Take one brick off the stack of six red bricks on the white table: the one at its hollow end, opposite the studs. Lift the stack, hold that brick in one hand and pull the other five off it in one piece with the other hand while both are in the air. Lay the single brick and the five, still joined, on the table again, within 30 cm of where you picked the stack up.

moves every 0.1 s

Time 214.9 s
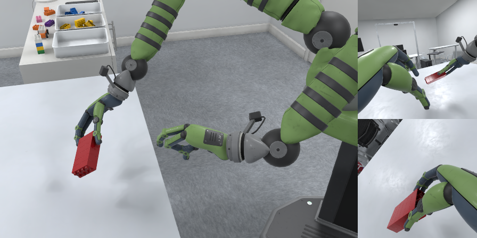C534 R439655447487552416424550542070t515498646i523582644m506583644e521549525 L496634413441568544578562510039t515497645i515422644m506466580e615547409

R562489468496493488500t501520503 L483511513499502525500
R563490467497493488500 L486510512499500524500
R562491468497493489500 L489510510499498523500e485544503
R560492468497493490500 L492509508499497521500
R554494472497494491500 L495508506499497518500
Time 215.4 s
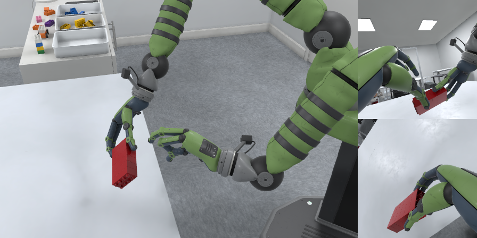C534 R465652434503549413430563533070t515498646i523582644m506583644e526539522 L490637417422546542554584509039t515497645i515422644m506466580e609565410

R545495477498495492500 L497506505499497515500
R530496485 L499504503499497510500
hold
R506499498
L501499500500500501500
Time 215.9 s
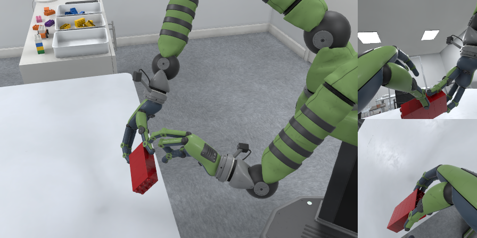C534 R475651429509547412432567530070t515498646i523582644m506583644e527536520 L488639418416537539544589509039t515497645i515422644m506466580e607572410

hold
R501498500499500500500
hold
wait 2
R501499500
hold
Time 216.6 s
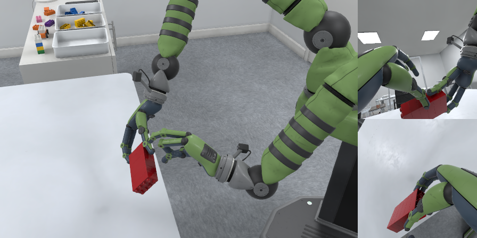C534 R475651429509547412432568529070t515498646i523582644m506583644e527536521 L488639418416537539543590509039t515497645i515422644m506466580e607573410

Rt501519502 L502497501
hold
Rt501519503m500492499
hold
hold
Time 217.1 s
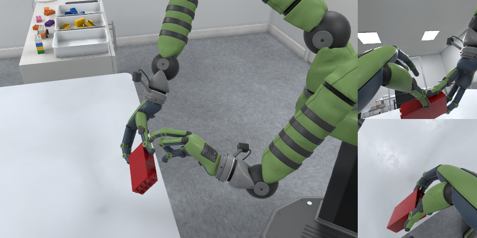C534 R475651429509547412432568529070t515498646i523582644m506583644e527537521 L488638418416537539543590509039t515497645i515422644m506466580e607572410

hold
L501500502502497499500
L501503504505494498500
L500505506507491497500
L498507507508489497500
L496508508509488497500
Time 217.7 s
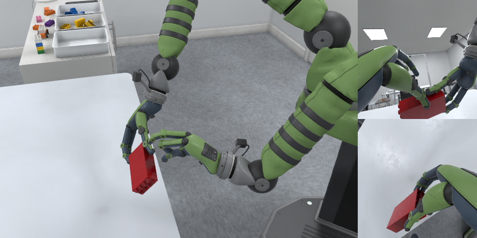C534 R475651429509547412432568529070t515498646i523582644m506583644e527537521 L488640419414537534545588519039t515497645i515422644m506466580e607571411

L494511509509488497500
L491513511507490497500
L488516512505493498500t500497500i500503500
Rt501517502 L486518512t500495501i500505500
L485517511i500505500
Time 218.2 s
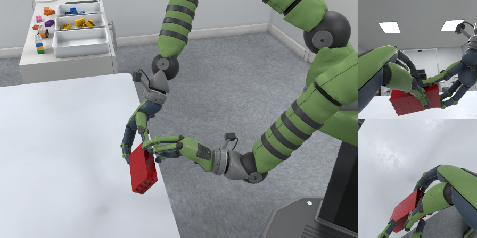C534 R475651429509547412432568529070t515498646i523582644m506583644e527537521 L483646423411537527545583533035t516496646i515425644m506466580e605577415

L487514509t499499500i500501500
L490510507t499496500i500503499m500500498
L495506505t499499500i500501500m500500501
Li500501500m500501501
Lt499497501i500503500m501501498
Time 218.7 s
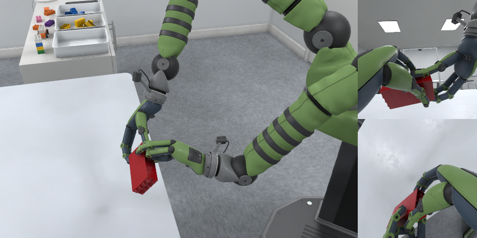C534 R475651428509547412432568529071t515496645i523582644m506583644e527537521 L479651426411537527544583533032t515494646i515428644m506466580e605585416

L501499500t499495500i500503500m500501500
Lt499489500i500507500m500501501
Ri498481497 Lt499489500i500511500
Lt499488500i500508500
Lt499497501i500503499
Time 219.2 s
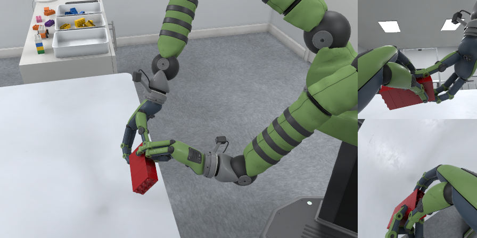C534 R475651429509547412432568529071t515496645i523582644m506583644e527537521 L479651426411537527544583533020t516485647i515434645m506465580e605585416

Lt499491501i501511496m501501497
Lt500483501i502519493m501500496
Lt500480500i502520492m500500496
R501498501 Lt499480500i502522492m500500496
Lm500500496
Li502521493m501500496
Lm501500496
hold
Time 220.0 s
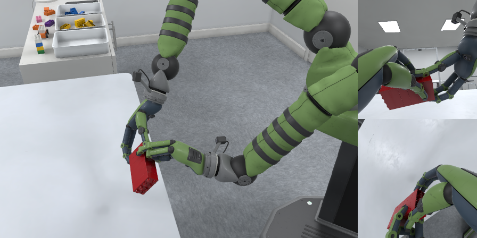C534 R475651429509547412432568529071t515496645i523582645m506583644e527537521 L479651426411537527544583533017t516481648i515434644m507464576e605585417

hold
L502500497i503522492m500500496
L503500493
L504501489
L505502486i501521493m500500496
L505501484
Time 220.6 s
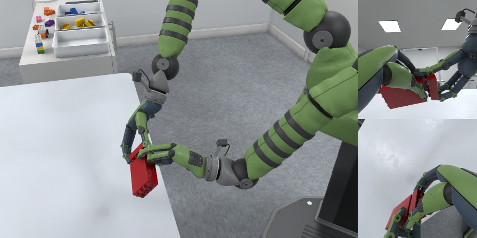C534 R475651429509547412432568529071t515496645i523582645m506583644e527537521 L479652423411537527545583533017t516481648i515434644m506464573e605586415

L505501483
L505501480i502522492m501500496
L506502479
L505501481e500504493
L504501485e500504496
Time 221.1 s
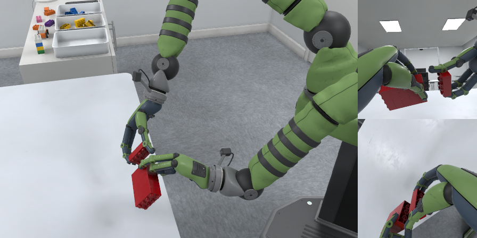C534 R475651429509547412432568529071t515496645i523582645m506583644e527537521 L481653415411537527544583533017t516481648i514435644m507464570e605586411

L503500491m500500496
hold
hold
hold
R493505508501501505500 L499503502500500497500
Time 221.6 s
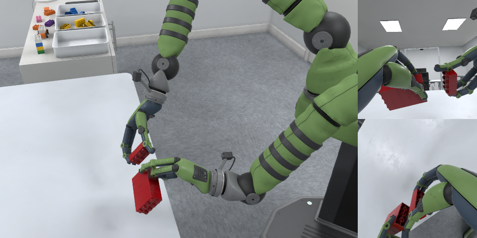C534 R475651429509547412432568529071t515496645i523582645m506583644e527537521 L481653412411537527544583533017t516481648i514435644m506463568e605586410

R484512516501502511500 L496507505500500493500
R475520525501504516500 L494512507500500488500
R471523529501505520500 L493514508499499486500
R470525529501505522500 L492515508499499484500
R471526528501506523500 L492516508499499483500
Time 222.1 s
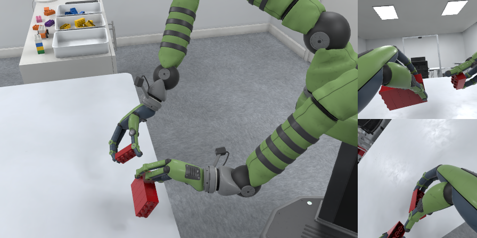C534 R463660439493549413420549534071t515496645i523582645m506583644e525549531 L478660415419552526558574533017t516481648i514435644m506463568e605585412

R473527527501506524500 L492516507499500482500
R476527525501506524500 L493516506499500482500
R479526522501506525500 L494515505499499482500
R481525520500506524500 L495515505500499483500
R484525517500506524500 L495514505500499483500
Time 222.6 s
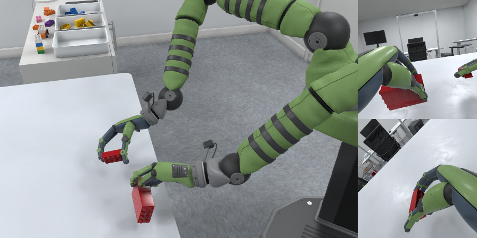C534 R451671449470544415411518541071t515496645i523582645m506583644e524574543 L476668417434571525575557533017t516481648i514435644m506463568e605584414

R487524515501506523500 L495514505499500484500
R491522511501505521500 L496511504499500485500
R493519509501505519500 L497510503499500486500
R495519507500503514500 L498510502500499490500
R496518505500502510500 L499512501500499493500
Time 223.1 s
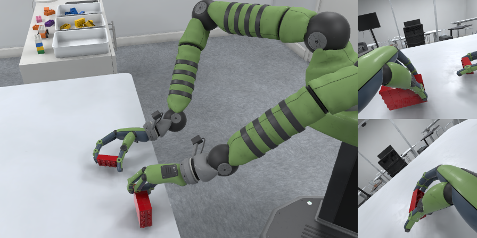C534 R446680453454534418412493547071t515496645i523582645m506583644e525597547 L475675419450583524585541533017t516481648i514435644m506463568e605588415

R497518504 L500512501
R499515503 L500509500
R500510502500501501500 L501506501
L501502500
hold
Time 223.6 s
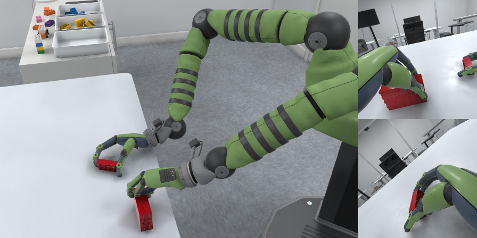C534 R445685454452533419413490548071t515496645i523582645m506583644e525604546 L474678419451584524585540534017t516481648i514435644m506463568e605592415

hold
Lt499483500i503521493
Rt500514503i499486498m499494500 Lt499487500i502516495
Rt500505501i500495500m500498500 Lt499496500i500506499m500500499
Rt500499500i500501500m500501500 Lt500501500i499500500m500500499
Rt500498501m500501499 Lt500501500i500499500m500500499
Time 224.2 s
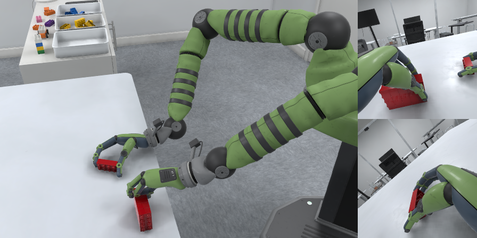C534 R445685454452533419413490548074t515495645i523583645m506584645e525604546 L474678419451584524585540534019t516482647i514433645m506463568e605592415

Rt500505503i500502499m500502499 Lt500502500i500499499m500500499
Rt500501501i500502500m500502500 Lt500502500i500498499m501500500
Rt500493498i500507500m500507500 Lt499506500i500494500m500501502
Rt500491497i500511500m500510500 Lt499510499i501492500m500503505
Rt500490497i500508499 Lt499508499i501496500m500501503
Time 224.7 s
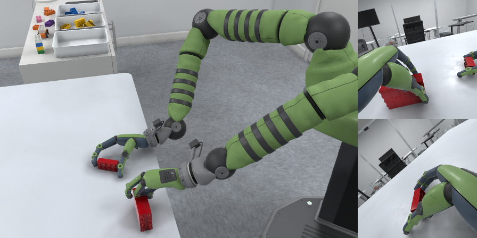C534 R445685454452533419413491548086t515491645i523591645m506591644e525605546 L474679419451584524585540534029t516489647i515426644m506465570e605592415

Rt500495498 Lt499504499m501502506
Rt500499500 Lm501503506
Rt500500502 Lm500502505
Rt500501501 Lm500501505
Rm500500499 Lm500501504
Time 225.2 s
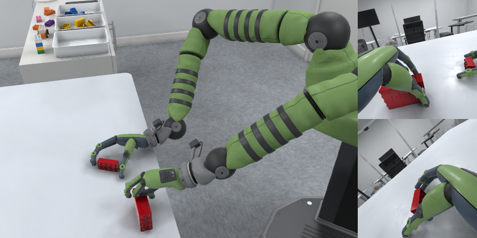C534 R445685454452533419413491548094t515487645i523595644m506595644e525605546 L474679419451584524585540534033t516494646i515425644m506467576e605592415

Lm500500503
Lm500500503
hold
R502492500501499500500 L502492499t499506499i500494500m500500503
R503481500503498500500e501484504 L504481496t499511498i500489500
R507467497507496501500e499465504 L507467490
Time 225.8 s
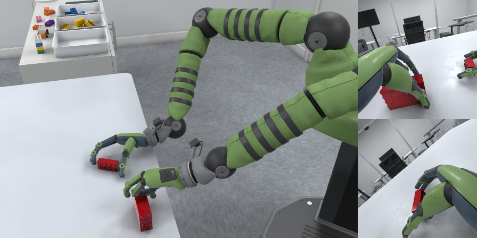C534 R446683454452534419412490547093t515487644i523595644m506595643e525602546 L475677418451584524585540534042t516499645i515419644m506467580e605590415

R512457492511493502500 L511456484
R519452482516491503500t500506499i500494500m500494500 L518451477
R527453471519489503500t500511500i500488500m500489500 L525449470
R534458460520488503500t500511500i500488500m500488500 L533451465
R539466452521487503500t500509501i500495500m500489500 L540456462500501499500e523440468
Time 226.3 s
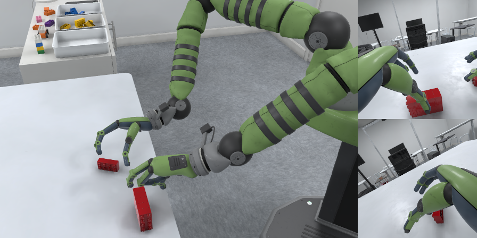C534 R454666446461550423408478533073t515497644i523584644m506585643e522578542 L482658408451584524585540534049t515505644i515414644m506467581e609567407

R540475448521487503500t500505501i500495500m500495500 L546462460e526444466
R540482446521487503500t500501500i500499500m500501500 L550468460
R537490449521488503500t500506502i499495500m500499500 L553475459
R533497453521488502500t500502500i500498500 L555479460
R525503462519489502500t500504501i500497500m500498500e489482458 L557483462
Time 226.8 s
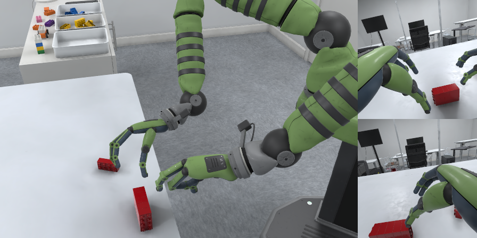C534 R470661425471570435405468508060t515504646i523578644m506579643e515560522 L502645391451584524585540534049t515505644i515414644m506467581e621545392

R517506472517490502500t500508501i500494499m500497499e492489467 L557486463
R511507483512493502500t499499499i500500501m500499500e494494478 L554490467
R506503491507496501500i500502501e497496487 L548493472
Rt500495499i500503500 L537496480
R501499500 L522498489
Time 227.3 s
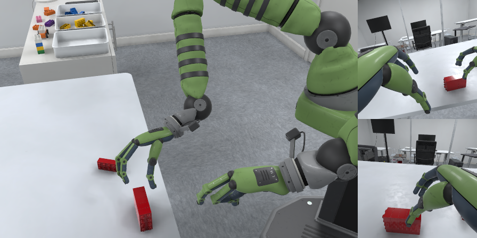C534 R475664418476580445406466493058t515505646i523578644m506578643e513557513 L523641378452584524585540534049t515505644i515414644m506467581e634534381

hold
hold
hold
hold
R503508495500501501500
R505517490500501502500
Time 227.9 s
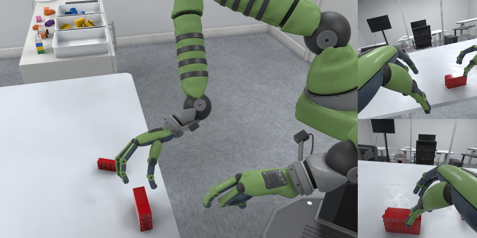C534 R475664417475580445406466493060t515503645i523578644m506578643e513558513 L525641377452584524586539533049t515505644i515414644m506467581e635533379

R506526486500502502500 L501499500
R506527485t500503500i500497500m500498500
R506525486t500505500i500495500m500495500
R505522487t500505500
R504518489t500502500i500499500m500499500
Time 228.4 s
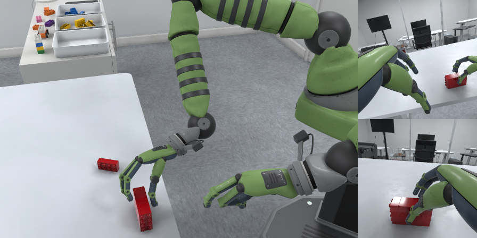C534 R476675411473579445407465495050t515509646i523574644m506574643e508570507 L525641377452584524586539533049t515505644i515414644m506467581e635533379

R504514492t500506501i500496500m500498500
R503508496t499499500i500499500m500499500
Ri500499500
hold
Rt500502500i500498500m500498500
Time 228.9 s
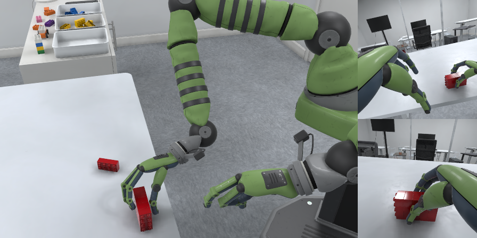C534 R477679409473579445407465495048t515510646i523572644m506573643e506575505 L525641377452584524586539533049t515505644i515414644m506467581e635533379

Rt500509500i500492500m500492500
Rt500512500i500488500m500489500
Rt500511500i500488500m500489500
Rt500502500i499498499m500500499
R501499500t500507501i499496497m500499498
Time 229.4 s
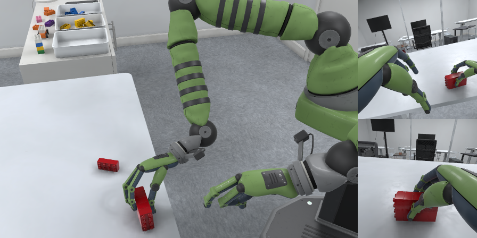C534 R477679409473579445407465495036t515517646i523567645m506568644e506575505 L525641377452584524586539533049t515505644i515414644m506467581e635533379

Rt501513501i498492496m500496497
Rt501514501
Rt501514501i499489497m500493498
hold
Rt501513500
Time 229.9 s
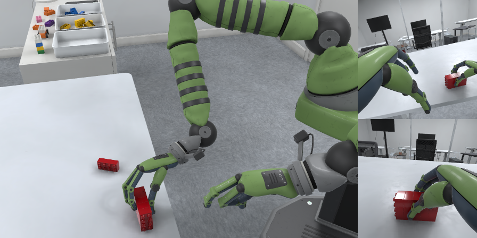C534 R477679409473579445407465495033t515518647i523566644m506567644e506575505 L525641377452584524586539533049t515505644i515414644m506467581e635533379

hold
hold
hold
R497489502
R491481505e504484506
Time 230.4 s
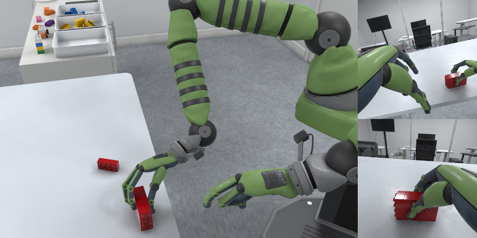C534 R476678409473579445407465495034t515518647i523566644m506567644e507574505 L525641377452584524586539533049t515505644i515414644m506467581e635533379

R480475509500503501500e506478508
R470477514500506501500e506480508
R458480518500508501500e506483507
R449484521500508500500e505486507
R443489524500508500500e504491508
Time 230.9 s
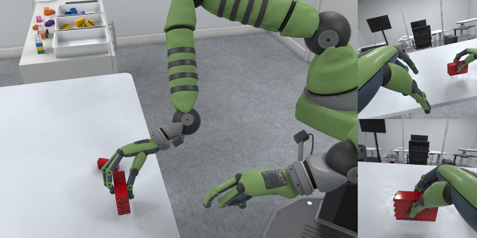C534 R461670416468579448407464503034t515518647i523566644m506567644e509566508 L525641377452584524586539533049t515505644i515414644m506467581e635533379

R440494526500508501500
R440500526500509501500
R442504525500509501500
R448509522500508501500
R455512520500508501500e495520498
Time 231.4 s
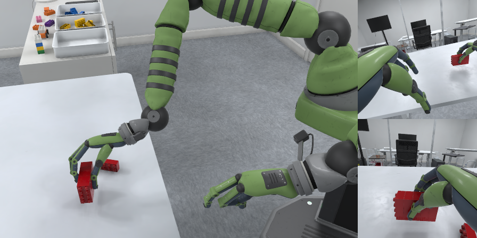C534 R436672426462579452408464514034t515518647i523566644m506567644e509567509 L525641377452584524586539533049t515505644i515414644m506467581e635533379

R466515516e495522499
R474517512501504501500e495525499
R484517508e496521498
R491515504
hold
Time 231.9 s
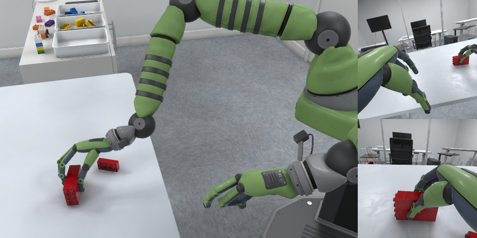C534 R426679430459579454409463517034t515518647i523566644m506567644e507576509 L525641377452584524586539533049t515505644i515414644m506467581e635533379

R500503501
hold
hold
hold
Rt502510500i499493498m499495498
Rt501503500i500497499m500498499
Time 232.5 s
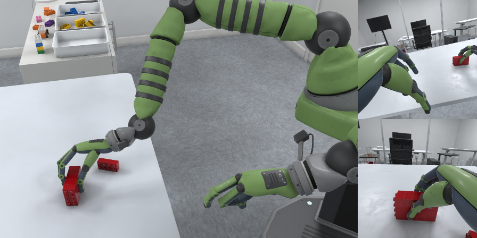C534 R426679430459579454409463517034t515518647i523567644m506567644e507577508 L525641377452584524586539533049t515505644i515414644m506467581e635533379

Rt500499500i500501500m500501500
Rt499499500i500501500m500501500
Rt499498500i500501500m500502500
Rt500498500i500502500m500502500
Rt500494500i500505500m500505500
Rt500492500i500506500
Rt500494499
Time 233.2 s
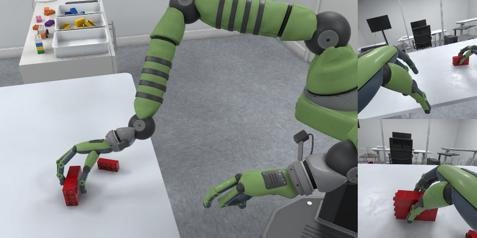C534 R426680430459579454409463517048t515510647i524573644m506574644e507577508 L525641377452584524586539533049t515505644i515414644m506467581e635533379

Ri500501499
R501496501t500497499i500502499m500503499
R501488503t500492499i500508500m500508500
R501477507t500489498i500511500m500511500
R503464512
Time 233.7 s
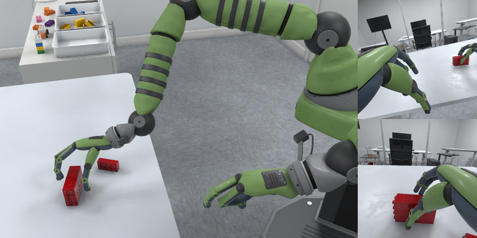C534 R426676432459579454409463517070t515499645i524584644m506584644e507575509 L525641377452584524586539533049t515505644i515414644m506467581e635533379

R504455517
R508448521e517453517
R512444525
R516445528
R518448528
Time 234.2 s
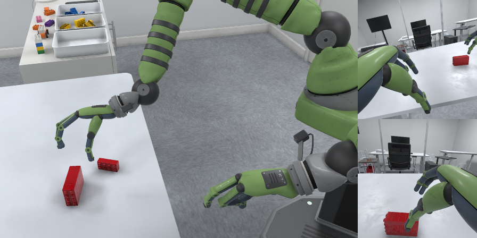C534 R430654441459579454409463518074t515497644i524586643m506586644e515555516 L525641377452584524586539533049t515505644i515414644m506467581e635533379

R519456526
R517464523
R512477516
R507488508
hold
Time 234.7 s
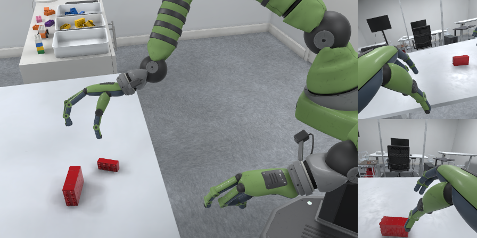C534 R435643448459579454409463517074t515497644i524586643m506586644e524540519 L525641377452584524586539533049t515505644i515414644m506467581e635533379

hold
hold
hold
hold
hold
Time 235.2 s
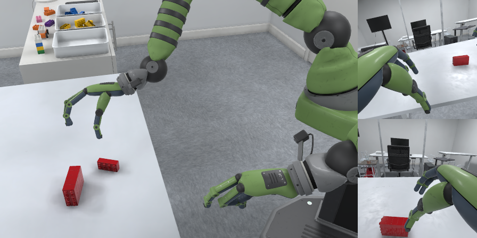C534 R435643448459579454409463517074t515497644i524586643m506586644e524540519 L525641377452584524586539533049t515505644i515414644m506467581e635533379

hold
hold
hold
hold
hold
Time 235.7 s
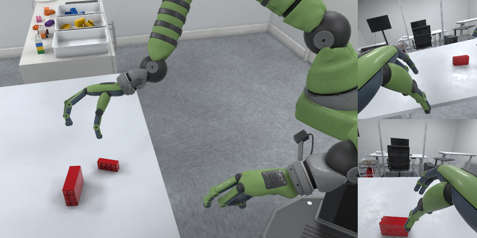C534 R435643448459579454409463517074t515497644i524586643m506586644e524540519 L525641377452584524586539533049t515505644i515414644m506467581e635533379

done
